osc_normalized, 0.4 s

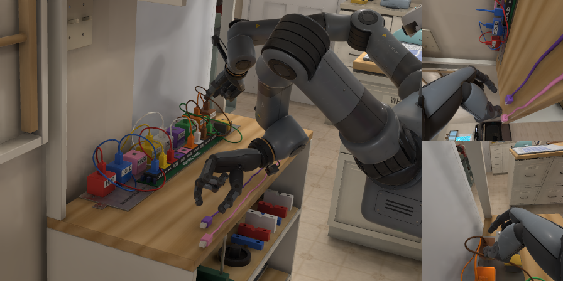R 701 -194 94, 62 10 -78, -9 -98 -19, 18, tips 17 23 124, 26 70 125, 6 44 75, -13 40 66. L 374 337 49, -14 75 -64, -90 -36 -23, 18, tips 17 -22 123, 26 -70 125, 6 -44 75, -13 -40 67. Base. Camera -200 1351 607, 47 -81 -34, -85 -53 8

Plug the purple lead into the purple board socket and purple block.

[-0.399, -0.091, 0.194, -0.206, 0.152, 0.183, 0.62, 0.000, 0.000, 0.000, 0.000, 0.000, 0.000, 0.000, 0.000, 0.000, 0.000, 0.000, 0.000, 0.000, 0.000, 0.000, 0.000, 0.000, 0.000, 0.63, 0.000, 0.000, 0.000, 0.000, 0.000, 0.000, 0.000, 0.000, 0.000, 0.000, 0.000, 0.000, 0.000, 0.000, -0.001]
